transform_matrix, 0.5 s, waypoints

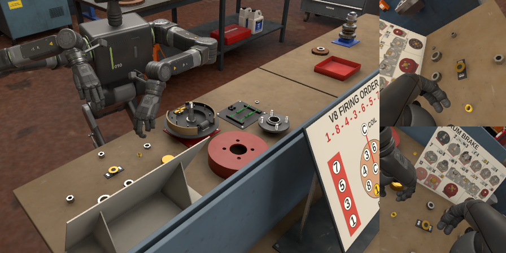R 422 -263 1042, 0 0 -100, 100 -2 0, 43, tips 15 17 125, 23 76 125, 7 76 125, -10 41 66, -21 39 60. L 520 -137 923, 0 0 -100, -52 85 0, 26, tips 15 -26 124, 24 -67 125, 6 -67 125, -10 -41 66, -21 -39 60. Base. Camera 1436 -537 1639, -68 44 -58, 56 83 -3
right matrix: 0.023 1.000 0.001 0.422 1.000 -0.023 -0.004 -0.263 -0.004 0.001 -1.000 1.042; gripper: 0.043; thumb: 0.015 0.017 0.125; index: 0.023 0.076 0.125; middle: 0.007 0.076 0.125; ring: -0.010 0.041 0.066; little: -0.021 0.039 0.060
left matrix: -0.853 -0.522 -0.004 0.520 -0.522 0.853 0.002 -0.137 0.003 0.004 -1.000 0.923; gripper: 0.026; thumb: 0.015 -0.026 0.124; index: 0.024 -0.067 0.125; middle: 0.006 -0.067 0.125; ring: -0.010 -0.041 0.066; little: -0.021 -0.039 0.060
base: 0.000 0.000 0.000

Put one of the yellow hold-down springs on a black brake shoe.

right matrix: 0.023 1.000 0.001 0.422 1.000 -0.023 -0.005 -0.262 -0.005 0.001 -1.000 1.042; gripper: 0.044; ring: -0.010 0.041 0.065
left matrix: -0.801 -0.599 -0.006 0.521 -0.599 0.801 -0.001 -0.172 0.005 0.002 -1.000 0.857; gripper: 0.028; thumb: 0.015 -0.025 0.124; index: 0.024 -0.068 0.125; middle: 0.006 -0.068 0.125
